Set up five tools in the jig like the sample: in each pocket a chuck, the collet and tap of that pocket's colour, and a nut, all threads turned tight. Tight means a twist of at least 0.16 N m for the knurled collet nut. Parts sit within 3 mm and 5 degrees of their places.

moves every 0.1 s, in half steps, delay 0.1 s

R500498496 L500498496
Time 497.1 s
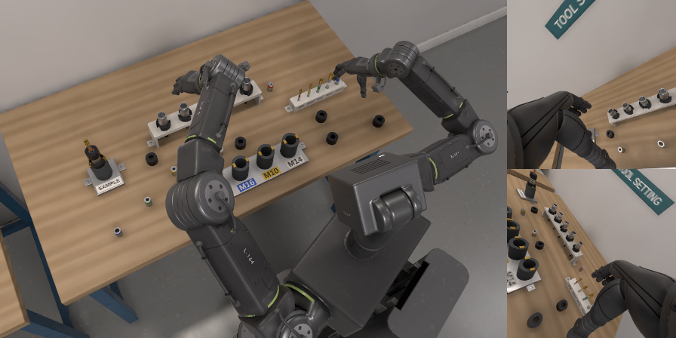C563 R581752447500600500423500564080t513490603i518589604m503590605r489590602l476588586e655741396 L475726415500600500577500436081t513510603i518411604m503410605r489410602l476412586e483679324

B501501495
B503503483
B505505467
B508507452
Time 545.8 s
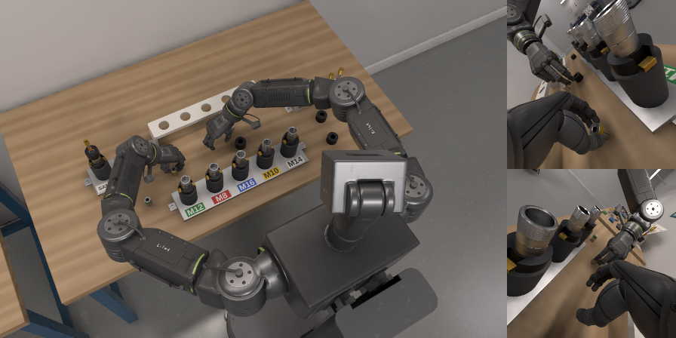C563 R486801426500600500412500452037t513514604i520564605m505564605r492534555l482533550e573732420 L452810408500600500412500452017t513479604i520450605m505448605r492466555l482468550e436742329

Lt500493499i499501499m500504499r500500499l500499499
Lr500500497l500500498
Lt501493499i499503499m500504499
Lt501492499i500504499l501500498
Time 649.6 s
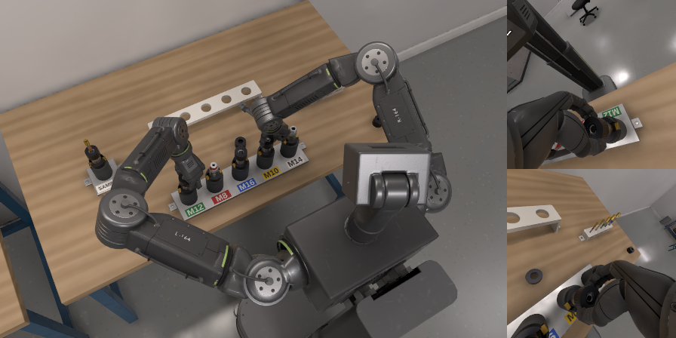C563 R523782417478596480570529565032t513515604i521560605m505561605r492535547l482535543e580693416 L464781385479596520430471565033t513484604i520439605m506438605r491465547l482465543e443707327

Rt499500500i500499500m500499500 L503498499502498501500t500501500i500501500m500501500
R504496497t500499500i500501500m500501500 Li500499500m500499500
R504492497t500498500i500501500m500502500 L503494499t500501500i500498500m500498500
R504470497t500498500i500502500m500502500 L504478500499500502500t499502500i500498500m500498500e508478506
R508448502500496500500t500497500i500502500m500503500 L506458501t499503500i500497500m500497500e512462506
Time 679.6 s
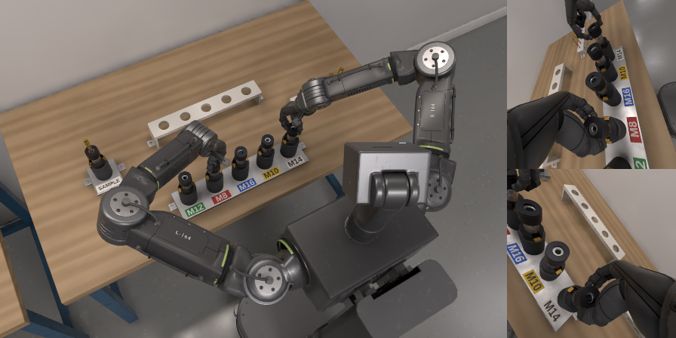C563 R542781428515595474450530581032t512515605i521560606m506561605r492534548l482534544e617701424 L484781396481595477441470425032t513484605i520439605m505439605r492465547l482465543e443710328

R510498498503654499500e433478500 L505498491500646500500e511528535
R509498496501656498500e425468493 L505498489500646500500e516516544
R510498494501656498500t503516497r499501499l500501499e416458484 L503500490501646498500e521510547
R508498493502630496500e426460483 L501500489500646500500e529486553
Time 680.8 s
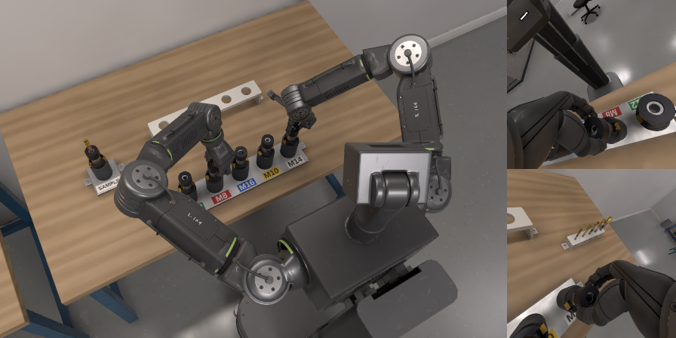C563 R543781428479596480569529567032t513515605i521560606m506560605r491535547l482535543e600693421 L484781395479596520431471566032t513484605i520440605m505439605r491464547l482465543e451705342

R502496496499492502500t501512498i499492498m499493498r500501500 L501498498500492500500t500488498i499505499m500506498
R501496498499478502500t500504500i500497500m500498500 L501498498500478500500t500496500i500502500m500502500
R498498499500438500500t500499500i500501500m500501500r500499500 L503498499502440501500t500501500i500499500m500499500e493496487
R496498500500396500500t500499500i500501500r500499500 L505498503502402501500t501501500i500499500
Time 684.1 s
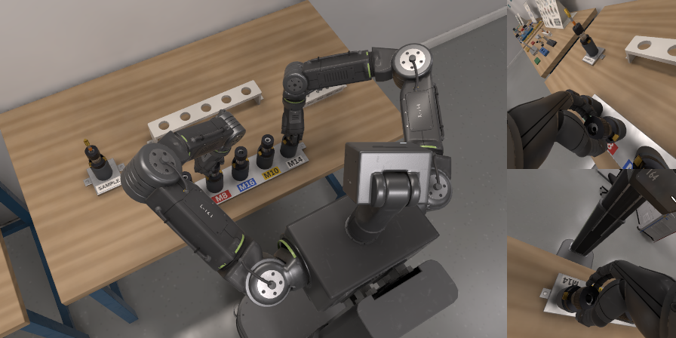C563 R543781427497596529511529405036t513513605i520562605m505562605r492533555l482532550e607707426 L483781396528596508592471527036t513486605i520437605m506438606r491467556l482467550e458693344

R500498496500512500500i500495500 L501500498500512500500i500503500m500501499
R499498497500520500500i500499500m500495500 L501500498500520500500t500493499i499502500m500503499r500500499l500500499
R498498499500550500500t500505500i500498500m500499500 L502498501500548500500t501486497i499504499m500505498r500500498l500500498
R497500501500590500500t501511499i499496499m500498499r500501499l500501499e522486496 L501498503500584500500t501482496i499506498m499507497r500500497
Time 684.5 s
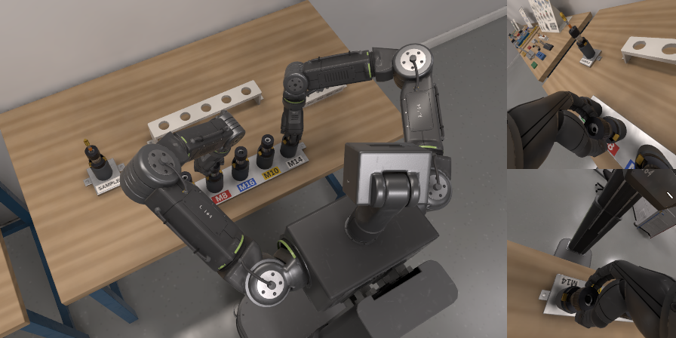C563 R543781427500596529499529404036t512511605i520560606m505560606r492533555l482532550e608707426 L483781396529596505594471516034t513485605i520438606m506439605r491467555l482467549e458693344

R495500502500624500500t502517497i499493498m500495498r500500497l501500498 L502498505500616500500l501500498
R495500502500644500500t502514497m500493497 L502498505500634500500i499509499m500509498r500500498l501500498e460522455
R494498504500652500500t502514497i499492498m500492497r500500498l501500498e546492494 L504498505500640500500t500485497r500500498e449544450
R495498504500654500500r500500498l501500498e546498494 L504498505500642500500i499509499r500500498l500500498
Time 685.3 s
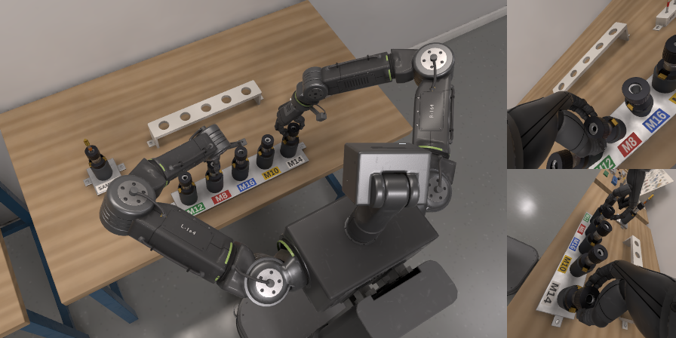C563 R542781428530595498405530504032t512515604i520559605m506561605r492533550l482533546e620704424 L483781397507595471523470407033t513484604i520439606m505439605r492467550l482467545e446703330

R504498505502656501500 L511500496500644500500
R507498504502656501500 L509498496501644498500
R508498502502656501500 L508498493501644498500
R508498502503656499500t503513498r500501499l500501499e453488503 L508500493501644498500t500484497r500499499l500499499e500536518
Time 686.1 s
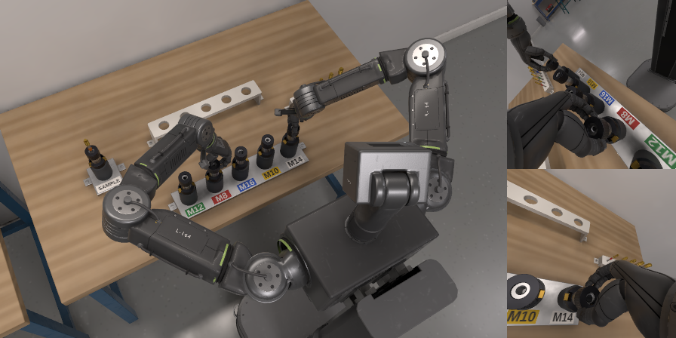C563 R543781428492595470520530593032t513515604i521560605m506561605r492534548l482534544e610698423 L484781396471596494406470482033t512484605i520439606m505439605r492465548l482465543e444713332

R508498493502630496500e428462483 L501498489500646500500e529488553
R505498494502582496500e450476488 L498498490500646500500e539464556
R504498493501540498500 L499498493500620500500e536456548
R503498495r499501500 L501498494500576500500
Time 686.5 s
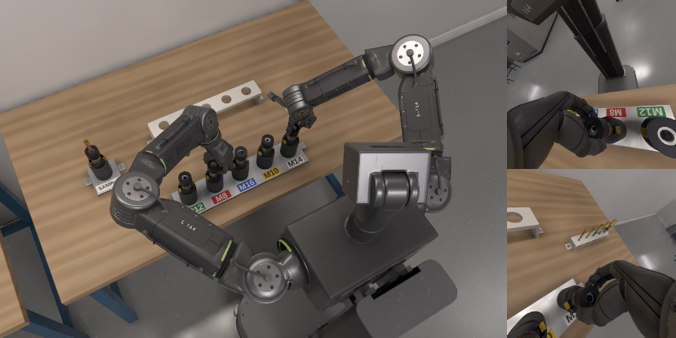C563 R543781428479596480567529568032t513515604i520560605m505561605r492535547l482535543e601693421 L484781396476596516421471554032t512484605i520439606m505439605r492464547l482465543e449709340

L500498496
hold
R500498496498500499500
hold
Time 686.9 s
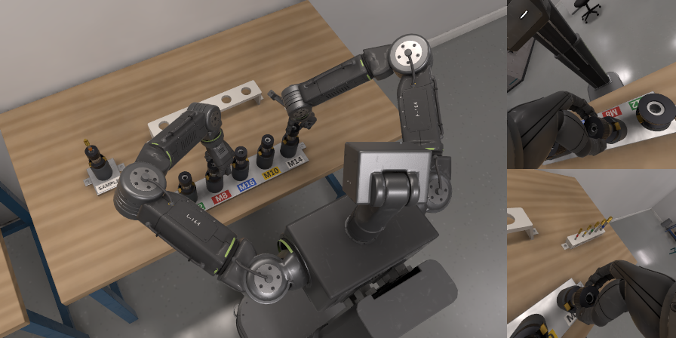C563 R543781428479596480569529567032t514515605i520560605m505561605r491536547l482535543e600693421 L484781395479596520430471565032t513484605i520439606m505440605r492464547l482465543e450707341

hold
Rt500510498i499494499m500494498
Rt500503500i500498500m500498500
R500496496t500499500i500501500m500501500
R502492496t500499500i500501500m500501500
R502472496t500498500i500501500m500502500
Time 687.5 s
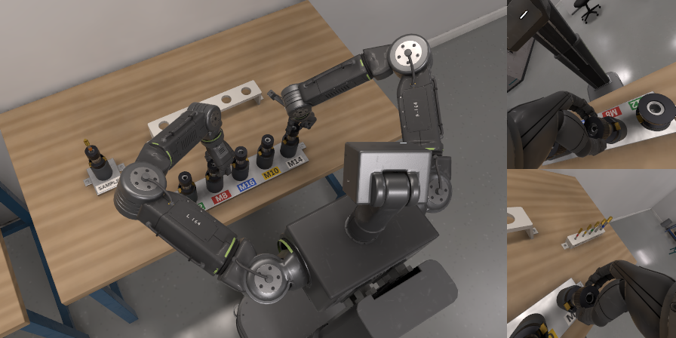C563 R543781428479596480568529567035t514514605i521561606m505562605r491536547l482535543e600693421 L484781395479596520430471565032t513484605i520439606m505440605r492464547l482465543e450707341

R502450496t500497500i500502500m500502500e510466485
R502432496t500494500i500507500m500506500r500499501l500500501e506448474
R500428496i499509500m500507500r500499504l501498502e503442468
R499444497t499496500m500506500r500499503l500498504e501456476 Li499508498m500507499
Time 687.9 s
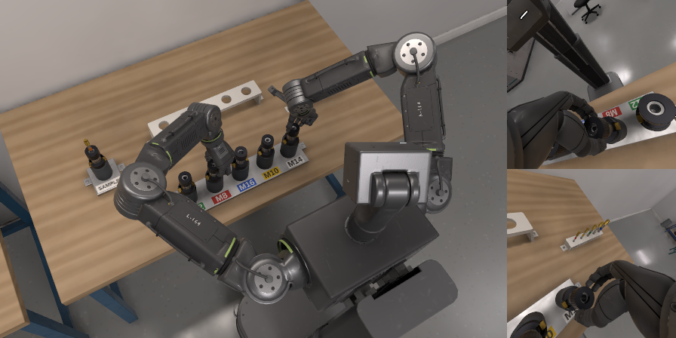C563 R543774428479596480568529567044t514510605i521566606m505566605r491535548l482535543e602686418 L484781395479596520430471565032t512484605i520439606m505440605r492464547l482465543e450707341

Rr500499506l500499503
Ri500501500l500500502
Rl501500501
Rr500500502l501500501
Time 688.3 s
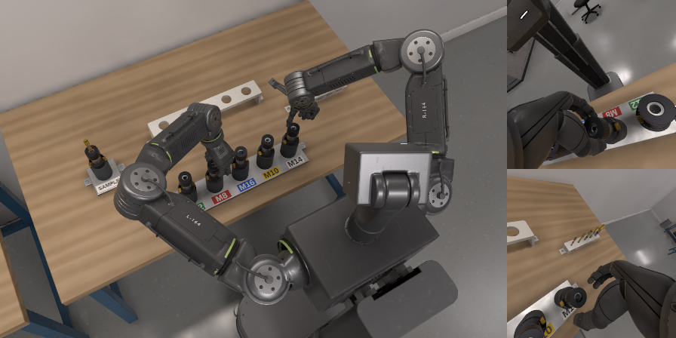C563 R543768428479596479568529567051t513507605i520571606m505571605r491534554l482533547e602683416 L484781395479596520430471565032t512484605i520440605m505440606r492464547l482465543e450707341

Rl500500501
Ri500501500l500500501
Rt500496500i498505500m500492498
Rt500490500i496512500m499475484
Rt500485499i495515499m500469468l501500501
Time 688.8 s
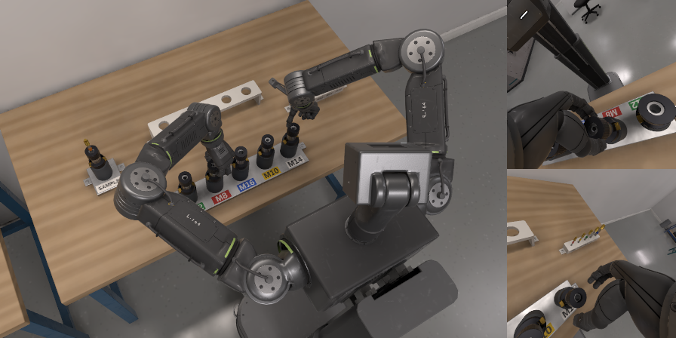C563 R543768428479596479568529567052t513505605i519575606m505566604r491534555l482533548e602683416 L484781395479596520430471565032t512484605i520440605m505440606r492464547l482465543e450707341

Rt500486499i495512498m500476465
Rl500500502
hold
Rm501499495l500500501
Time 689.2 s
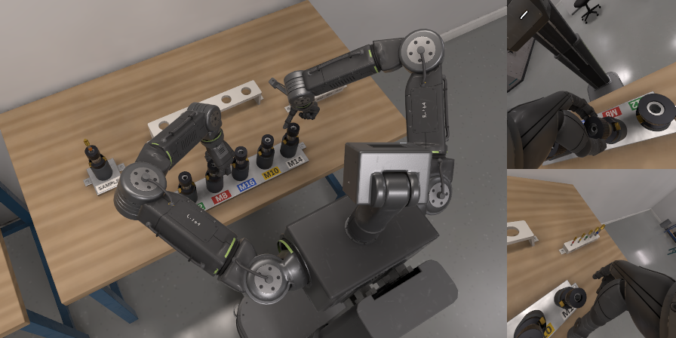C563 R543768428479596479568529567060t513490603i513589604m505537567r491534555l482533550e602683416 L484781395479596520430471565032t512484605i520440605m505440606r492464547l482465543e450707341

Rm501500496
R504498505500494500500t500507501i499495501 Lt500492499i500504499m500504499
R508496515503484499500t500512501i499489501 Lt500499500i500501500m500501500
R512494529504472497500t500516501i500489501 L501498498t500501500i500499500m500499500
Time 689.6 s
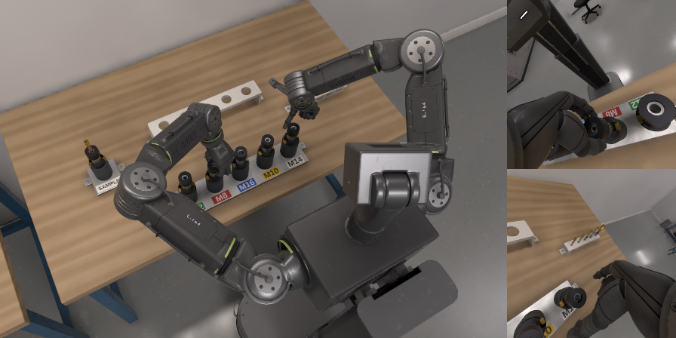C563 R543768429479596479567529568055t513493604i513586605m506536563r491534555l482533550e603683416 L484781395479596520430471565033t512485605i520439605m505440606r492464547l482465543e450707341

R517494542506462496500t500513500i500488500 L501496498t500501500i500498500m500498500
R518494552507454495500t500513500i500487500 L501482498t500501500i500498500m500497500e507482504
R520494557509448496500t500507500i500488500 L501460498t500502500i500497500m500497500e512460499
R519494559509446496500t500506500i500495500 L486442488498488499500t500508500i500492500m500491500r500500502l500501503e503454481
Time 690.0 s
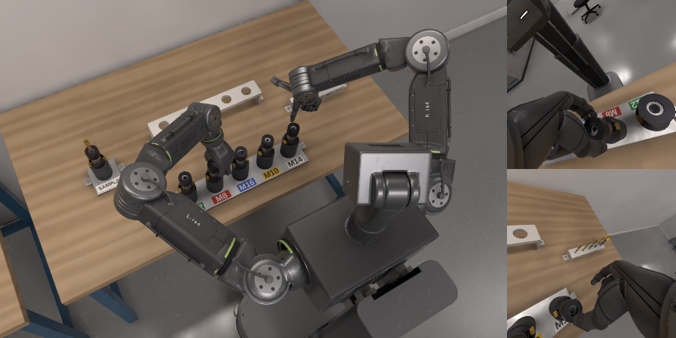C563 R546768436486597478552526582030t513510604i513569605m506536563r491534555l482533550e607684417 L484780395479596520430471565038t512487605i520437605m505437606r492464547l482465543e451705341

R522496558509446496500i500495500 L456436471497466496500t500506500i500492500r500501503e482464448
R522498558508446497500i500497500 L422444454496446494500r500502506l500502505e463482418
R520498557510446498500t500499500i500499500e551538515 L398458439496434491500t501500500e455496399
R518500556510446498500t500505499i500495499m500500499r500500499l500500499e560554519 L388472434494428490500r500500503l500500502e455510390
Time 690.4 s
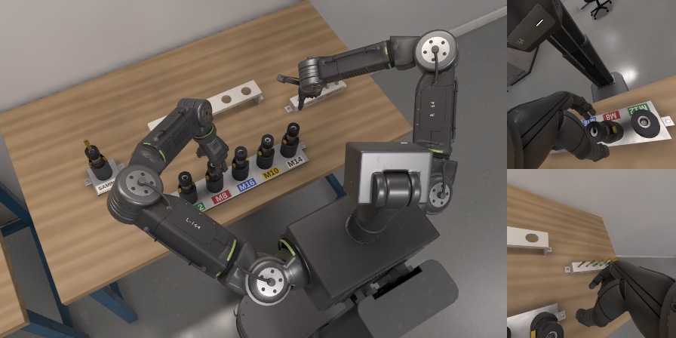C563 R549767446495598479525522594023t513514604i513563605m506536563r491534555l482533550e614687418 L476771391478596515418473551051t512493605i520429605m505429606r492466552l482467547e446700329

R520502557512448499500t500501500i500499500r501500500l501500500e561558517 L385482430494426490500r500500502l501500501e460518390
R522504558511448501500t500504500i500496500e560562515 L384488432496426491500r500500502l501500501e465530388
R524504559510448503500t500500501i500502501e562566511 L385492430498426490500e471534389
R525506557510446503500r499500500e556562508 L383494430498426490500l500500501e480536393
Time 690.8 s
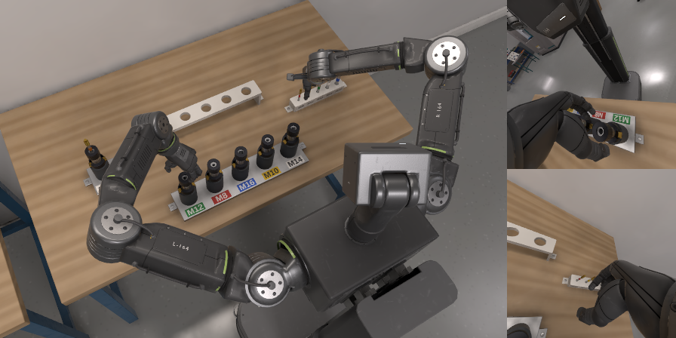C563 R552768455501599484495516599019t513517604i513561605m506536562r492534555l483533550e625697421 L457768380480598503403480514051t513492605i520429605m505429606r492466554l482467549e440704310

R525508557510446503500t500499500i500502500r499500500 L381494429498426490500r500500501l500500501e487536402
R525510557510446503500 L381496429501426489500e493536407
R525512557510448503500 L381498429503426490500e498534416
R523516556509448505500 L381498429505428491500
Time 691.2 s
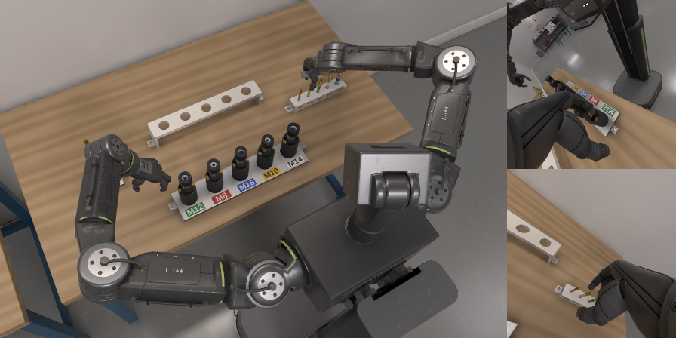C563 R556769465504599489466512593020t513516604i513563605m506536562r491534555l483533550e632704421 L438767368487599496405486473051t513492605i520429605m505429606r492466555l482467550e438710294

R524520555511446505500 L382500427504428493500
R523524552510446507500 L382500427504426493500
R522530549508446506500 L381502429505426494500
R520538544508448506500 L381502429505426494500
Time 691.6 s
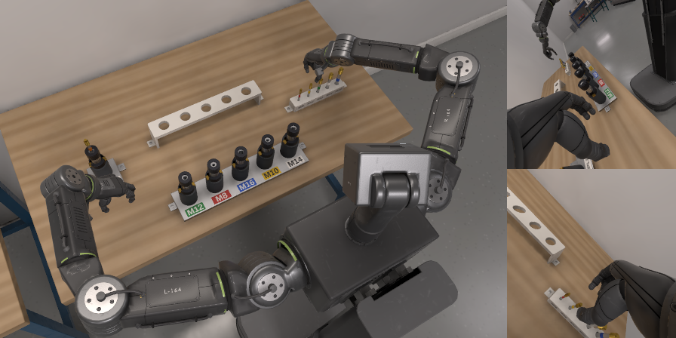C563 R559773474504600495439507579021t513516604i513563605m506536562r491534555l483533550e635709421 L419767357494600495423492436051t513492605i520429605m505429606r492466556l482467550e440716282

R517546538507448508500 L382504427507426495500
R513550527507452508500 L391504431508432497500
R510548516506464505500 L408504442507442499500
R507540508504476505500 L431502456504456500500
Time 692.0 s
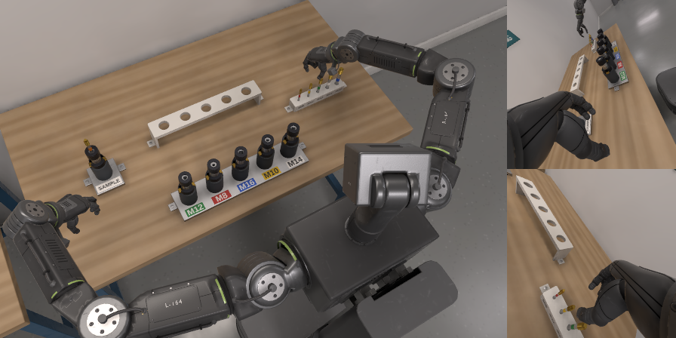C563 R561780480501600498419502559021t513516604i513563605m506536562r491534555l483533550e635717422 L400768346500600498454498411051t513492605i520429605m505429606r492466556l482467550e441720276

R504530502 L452502471504470500500
R503518499 L471502481502482501500
L485500490502490501500
R503504499
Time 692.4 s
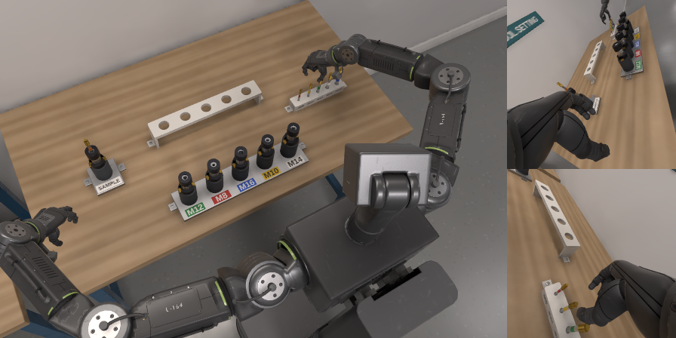C563 R562785481500600500415500553021t513516604i513563605m506536562r491534555l483533550e635720422 L392769341501600500470500405051t513492605i520429605m505429606r492466556l482467550e441721275

hold
hold
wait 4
L504498500
hold
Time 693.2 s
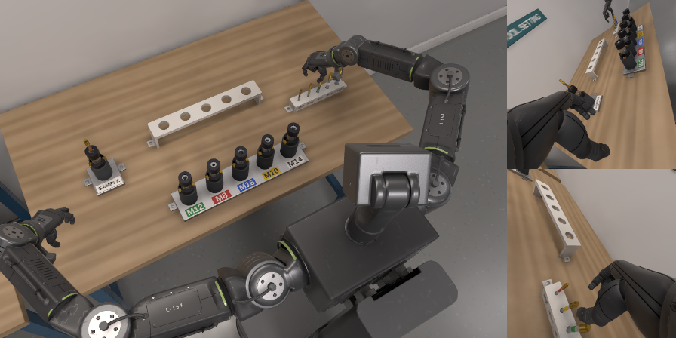C563 R562785481500600500415500553021t513516604i513563605m506536562r491534555l483533550e635720422 L392769341500600500471500404051t513492605i520429605m505429606r492466556l482467550e441721275

hold
hold
R503514499t500503500i500497500
R503528499t500505500i500495500
R503546499t500505500i500495500e487514504
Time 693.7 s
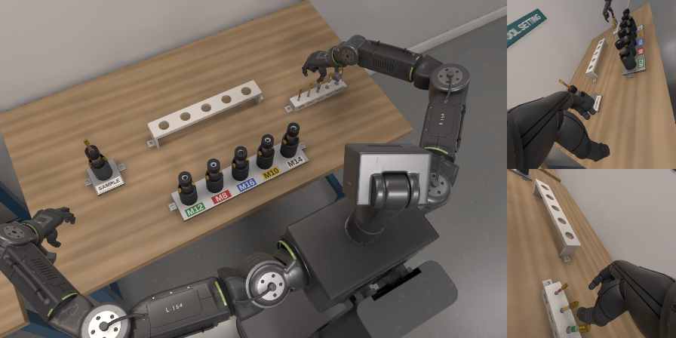C563 R562786481500600500415500553019t513517604i513561605m506536562r491534555l483533550e635721422 L392769341500600500471500404051t513492605i520429605m505429606r492466556l482467550e441721275

R503552499t500502500i500498500
R503552499t501507499i501493499m500500499r500500499l500500499
R501544498t500501500i500498500m499500500r501500500l499500500
R503530499t500506499i500493499r500500499l500500499
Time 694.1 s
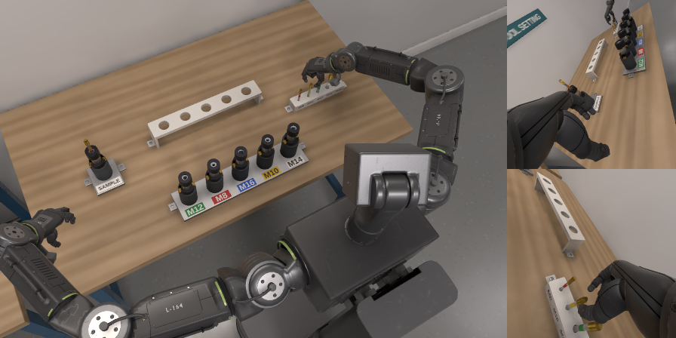C563 R562795481500600500415500553010t513523604i513555605m506536561r492534555l482533550e633724423 L392769341500600500471500404051t513492605i520429605m505429606r492466556l482467550e441721275

Rt499498500i499502500m500500501r500500501l500500501
R504506497
Rt500497501
hold
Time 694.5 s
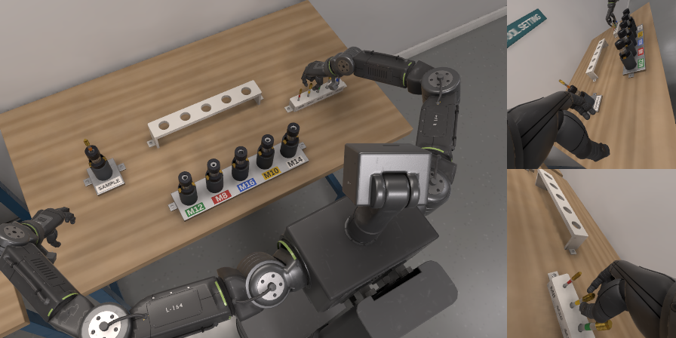C563 R562797481500600500415500553011t512523604i513556605m505536562r492534556l482533550e632725423 L392769341500600500471500404051t513492605i520429605m505429606r492466556l482467550e441721275

R501500498
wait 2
Rt500506500i500496501
hold
Rt500506500i501495500
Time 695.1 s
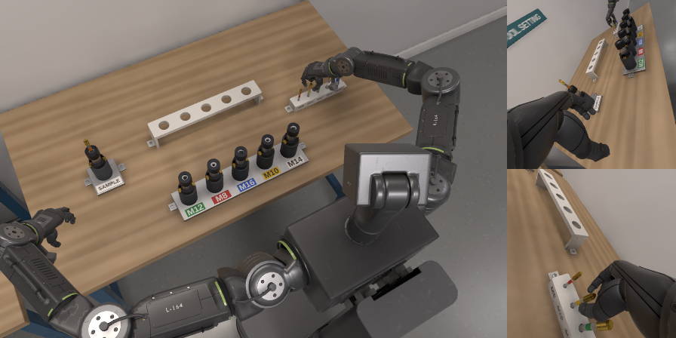C563 R562798481500600500415500553007t513526605i513554606m505536562r492534556l482533550e632725423 L392769341500600500471500404051t513492605i520429605m505429606r492466556l482467550e441721275

Rt500505500i501492500
Rt500505500
Rt500505500i501493500
Rt500503499i501495498
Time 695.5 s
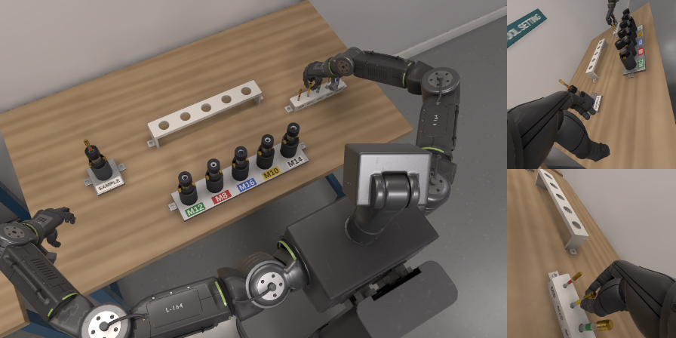C563 R562798481500600500415500553000t513529605i513549607m505536562r492534556l482533550e632725423 L392769341500600500471500404051t513492605i520429605m505429606r492466556l482467550e441721275

Rt501507497i502491496m500500498r500500498l500500498
Rt501510496i502490496m500500497l501500498
Rt501511496r500500497
Ri501491497m500500497l501500498
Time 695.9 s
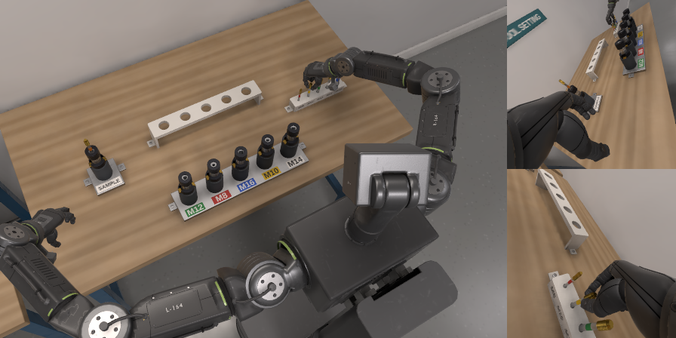C563 R562798481500600500415500553000t513530604i515547606m505536560r492534554l482533549e632725423 L392769341500600500471500404051t513492605i520429605m505429606r492466556l482467550e441721275

Rt501508498i500492498m500500497r500500498
Rt501505499i500494498r500500498l500500498
Rm500500498r500500498
Rr500501498l500501499
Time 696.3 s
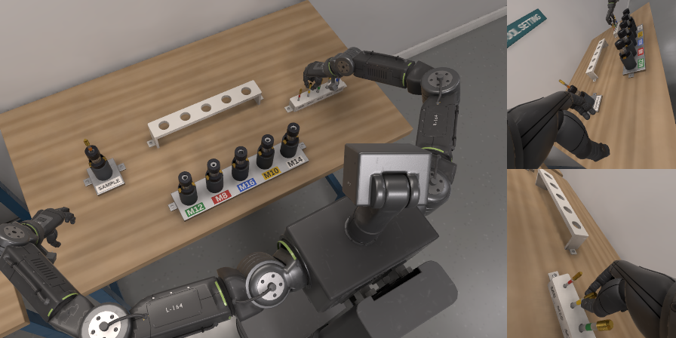C563 R562798481500600500415500553000t512529605i514547606m506537557r492534551l482533547e632725423 L392769341500600500471500404051t513492605i520429605m505429606r492466556l482467550e441721275

Rt502507498
hold
R503490499
R503480499
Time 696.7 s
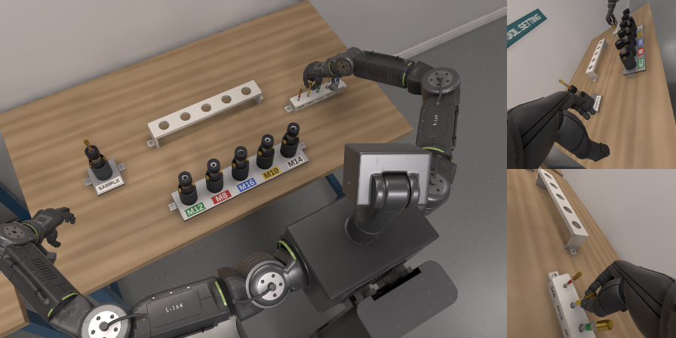C563 R562798481500600500415500553000t513530605i514547606m506537556r492534550l482534546e632725423 L392769341500600500471500404051t513492605i520429605m505429606r492466556l482467550e441721275

R503466499
R502448496500498500500
R500418496500490500500
R497390492500480500500e513460493
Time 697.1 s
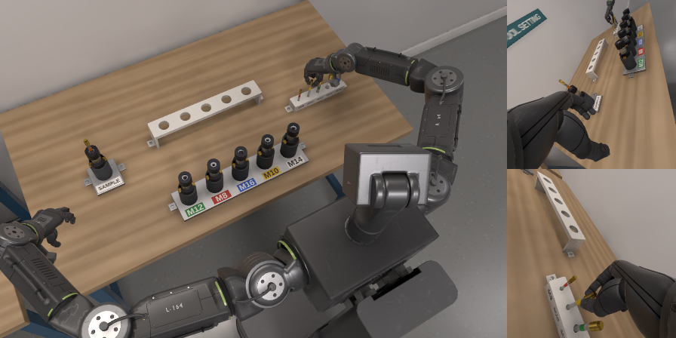C563 R562790481500600500414500551000t513530605i514547606m506537556r492534550l482534546e634722422 L392769341500600500471500404051t513492605i520429605m505429606r492466556l482467550e441721275

R489374478500466500500
R480372461500456500500
R466384438500446500500t501508498i501493498m500500501
R455396421498442499500i501492498m500501500l500500499
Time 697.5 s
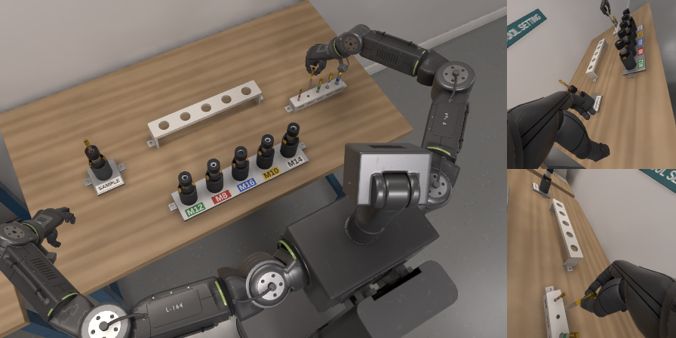C563 R559770476500600501405500532000t513530605i514547606m506537556r492534550l482534546e636716421 L392769341500600500471500404051t513492605i520429605m505429606r492466556l482467550e441721275

R445412405498440499500t501509497i501491497m500501499r500501499
R439426395498440499500t501510497i502490497r500501498l500501498e480474503
R435440389497442501500m500500498e475474505
R434450383497442501500t501509497
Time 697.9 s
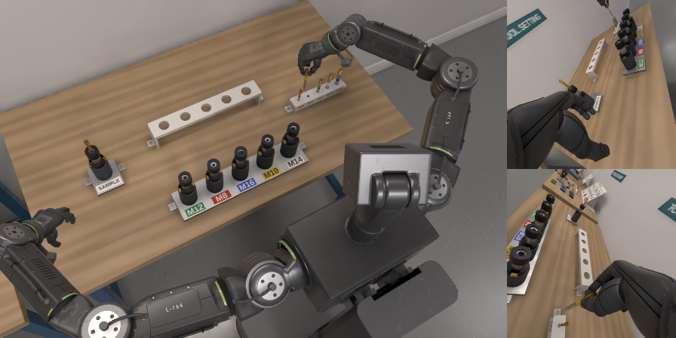C563 R549758461500600501400500500000t513531605i514547606m506538555r492535549l482535544e634712422 L392769341500600500471500404051t513492605i520429605m505429606r492466556l482467550e441721275

R431460380497440501500t501509497i501490496r499501499
R429468379498440499500
R429478379500440500500
R428484376499442502500e436490515
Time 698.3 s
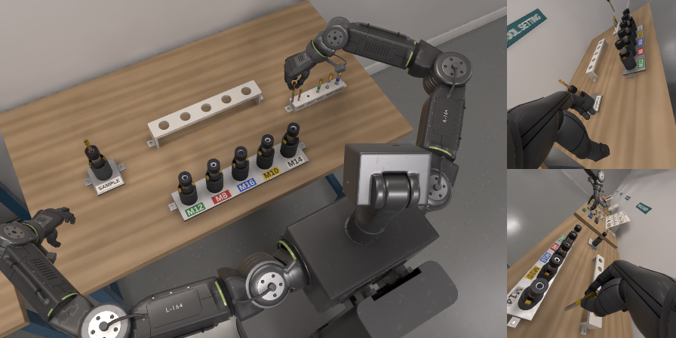C563 R537752442501600501405501467000t513530605i514547606m506537554r491536548l482535544e627710424 L392769341500600500471500404051t513492605i520429605m505429606r492466556l482467550e441721275

R429492374497442501500e427492515
R432498378497442501500e419492513
R443512397497450501500
R458522420499460502500
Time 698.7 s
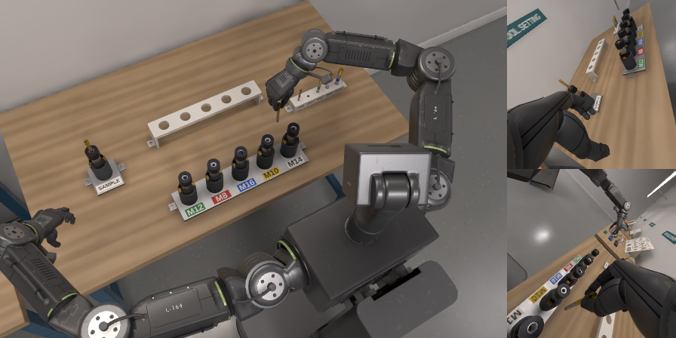C563 R526751423500600501420501440000t513530605i514547606m506537554r491536548l482535544e616708426 L392769341500600500471500404051t513492605i520429605m505429606r492466556l482467550e441721275

R475526452499476502500
R490524475t502508498i501492498m500500499
R498516490t501506498i500495498m500500501r500499500
R502510496r500499501l500499501
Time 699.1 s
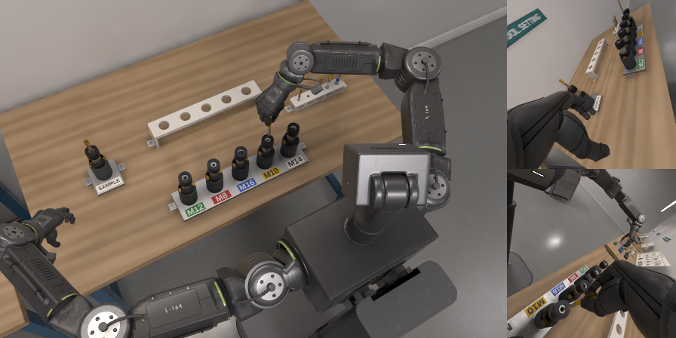C563 R523755417500600500427500432000t513530605i514548606m506537554r491536548l482535544e612710426 L392769341500600500471500404051t513492605i520429605m505429606r492466556l482467550e441721275

Rm500500502r500499502
Rm500500502l500499502
hold
hold
hold
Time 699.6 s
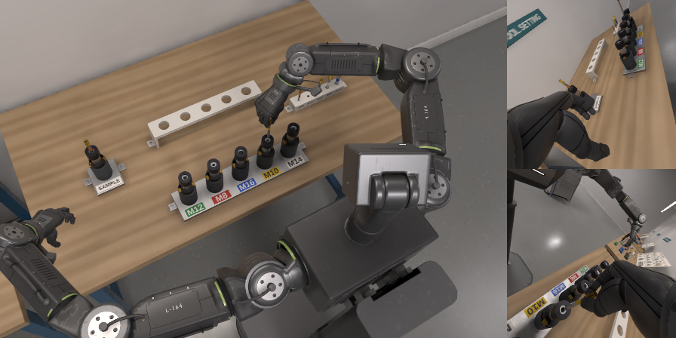C563 R522756417500600500427500432000t513530604i513548606m506537557r491535550l481534546e612711426 L392769341500600500471500404051t513492605i520429605m505429606r492466556l482467550e441721275

hold
hold
hold
R504500500
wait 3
R504498497
hold
R504500497
R503506499
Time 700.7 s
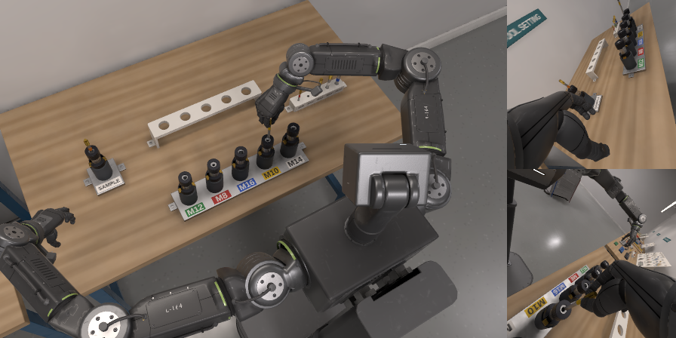C563 R523756417500600500427500432000t513530604i513548606m506537557r491535550l481534546e612711426 L392769341500600500471500404051t513492605i520429605m505429606r492466556l482467550e441721275

R503514499
R503518499
R503518499
R503514499
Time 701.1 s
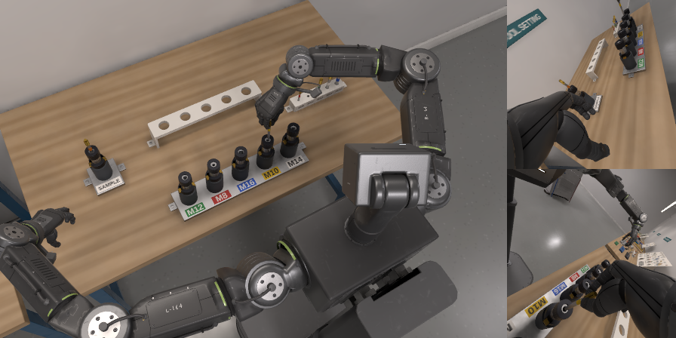C563 R523759417500600500427500432000t513530604i513548606m506537557r491535550l481534546e612712427 L392769341500600500471500404051t513492605i520429605m505429606r492466556l482467550e441721275

R504512497
R504508497
R504506497
R503502499
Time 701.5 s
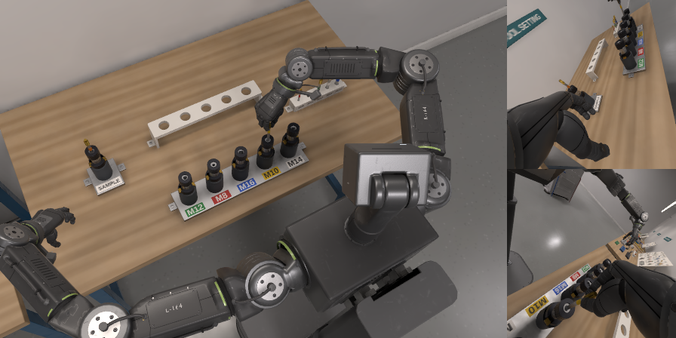C563 R523761417500600500427500432000t513530604i513548606m506537557r491535550l481534546e612713427 L392769341500600500471500404051t513492605i520429605m505429606r492466556l482467550e441721275

hold
hold
hold
Rt499505498r500500501l501500500
hold
